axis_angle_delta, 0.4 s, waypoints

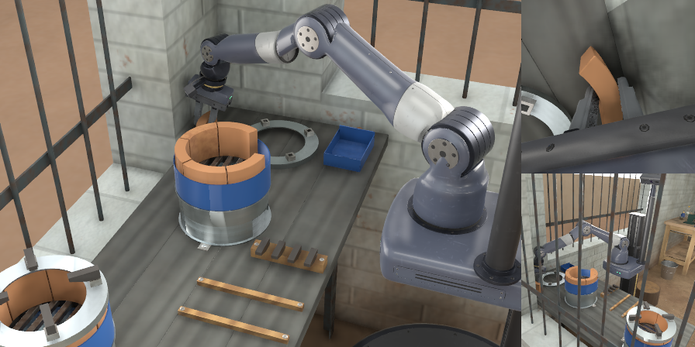R 723 -219 70, 24 0 -97, 97 0 24, 28. Base. Camera -24 1280 1073, 30 -76 -57, -93 -35 -2

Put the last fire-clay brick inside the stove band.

position: -0.3 0.4 2.9; rotation: 0.01 0.05 -1.00 2.5; gripper: 0.0
base: 0.0 0.0 0.0
